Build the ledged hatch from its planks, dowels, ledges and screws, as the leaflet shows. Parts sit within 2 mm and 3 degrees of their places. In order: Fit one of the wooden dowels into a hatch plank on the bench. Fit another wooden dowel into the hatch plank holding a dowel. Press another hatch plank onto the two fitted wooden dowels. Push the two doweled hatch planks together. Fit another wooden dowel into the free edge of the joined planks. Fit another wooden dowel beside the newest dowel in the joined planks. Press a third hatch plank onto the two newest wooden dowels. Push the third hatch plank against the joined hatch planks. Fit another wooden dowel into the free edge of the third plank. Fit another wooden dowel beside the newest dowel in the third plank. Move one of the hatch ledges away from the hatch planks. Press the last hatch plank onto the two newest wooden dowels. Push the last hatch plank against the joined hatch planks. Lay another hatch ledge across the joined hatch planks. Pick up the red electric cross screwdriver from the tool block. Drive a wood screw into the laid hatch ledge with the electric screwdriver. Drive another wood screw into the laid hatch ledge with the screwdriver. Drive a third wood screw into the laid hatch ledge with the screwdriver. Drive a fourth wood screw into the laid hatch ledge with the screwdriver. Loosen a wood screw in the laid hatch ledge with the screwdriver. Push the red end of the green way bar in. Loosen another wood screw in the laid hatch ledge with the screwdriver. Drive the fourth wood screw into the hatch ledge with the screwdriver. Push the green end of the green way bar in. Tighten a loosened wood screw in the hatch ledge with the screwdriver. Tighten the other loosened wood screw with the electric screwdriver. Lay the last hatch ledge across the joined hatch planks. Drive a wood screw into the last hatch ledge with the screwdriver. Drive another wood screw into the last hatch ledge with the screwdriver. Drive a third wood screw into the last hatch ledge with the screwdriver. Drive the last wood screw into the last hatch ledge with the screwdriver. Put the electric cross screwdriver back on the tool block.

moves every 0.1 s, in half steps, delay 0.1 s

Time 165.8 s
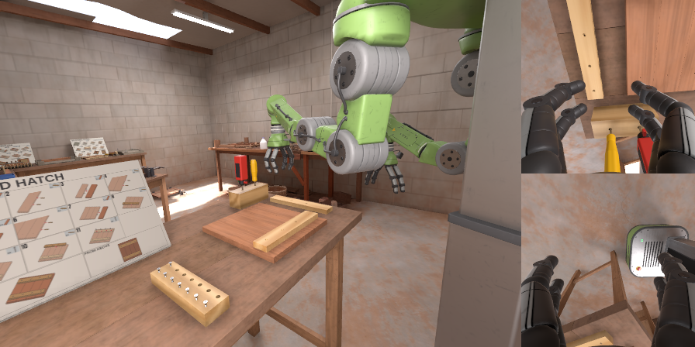C511 R626567490500600500533500406126t518426647i518574647m482575646r482426647e645528418 L513540494501600500420501440060t519538647i518462646m482462647r482538646e536499426

L418422524501536502500
L418424524501536502500e452432542
L417422522501536502500e446438545
L417424522501536502500
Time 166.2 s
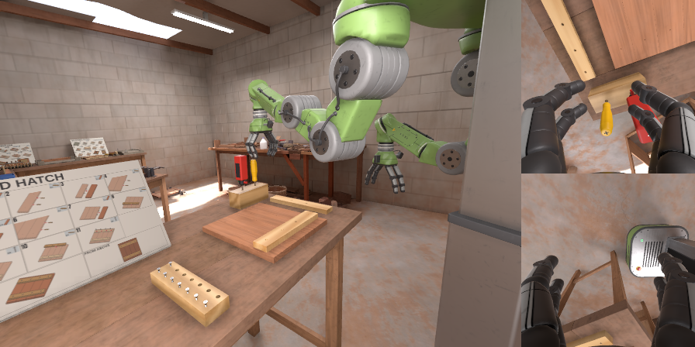C511 R626567490500600500533500406126t518426647i518574647m482575646r482426647e645528418 L495524499501600499407501462060t519538647i518462646m482462647r482538646e525484434

Re500502503 L418428524501536502500e448434541
L426448520503534503500
L436470517503530503500
L459508510501518502500
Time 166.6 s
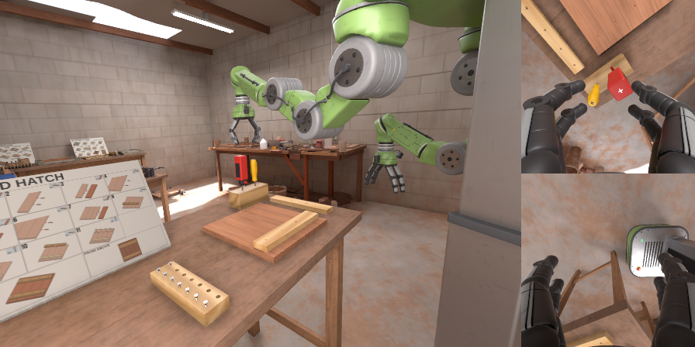C511 R626567490500600500533500406126t518426647i518574647m482575646r482426647e645528418 L479512503501600499401500486060t519538647i518462646m482462647r482538646e515471441

L480538507501510502500
L494558502
L500558500
L503538497
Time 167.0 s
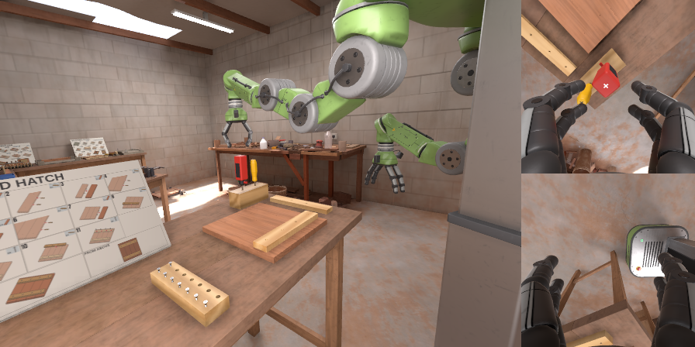C511 R626567490500600500533500406126t518426647i518574647m482575646r482426647e645528418 L474519505500600499400500493060t519538647i518462646m482462647r482538646e514478442

L503514497
hold
hold
hold
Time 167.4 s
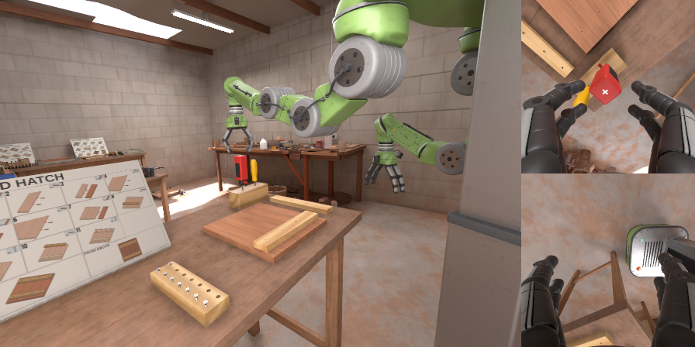C511 R626567490500600500533500406126t518426647i518574647m482575646r482426647e645528418 L474523505500600500400500493060t519538647i518462646m482462647r482538646e514480441

hold
L505498496
hold
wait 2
L504522499
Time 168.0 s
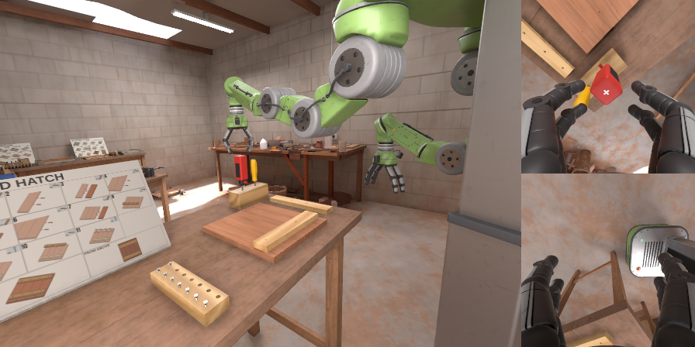C511 R626567490500600500533500406126t518426647i518574647m482575646r482426647e645528418 L475523505500600500400500493060t519538647i518462646m482462647r482538646e514481441

L508546501
L507568499
L504574499
L503578497
